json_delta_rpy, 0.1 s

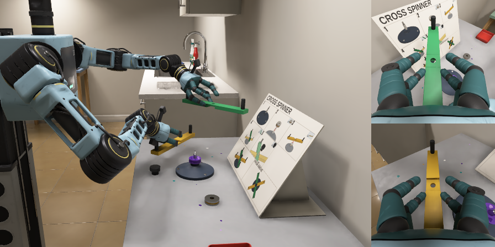R 444 121 93, 55 65 -52, 77 -64 0, 46, tips 19 -31 131, 19 31 131, -19 23 131, -19 -23 131. L 578 94 253, 57 -64 -52, -75 -66 0, 46, tips 19 31 131, 19 -31 131, -19 -23 131, -19 23 131. Base. Camera 321 -1037 502, 15 95 -29, 99 -15 1

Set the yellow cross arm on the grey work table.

{"right": {"position": {"x": -8.3, "y": 18.6, "z": -8.1}, "rotation": {"roll": -0.1, "pitch": 0.0, "yaw": 1.4}}, "left": {"position": {"x": -0.1, "y": 0.3, "z": 0.0}}}
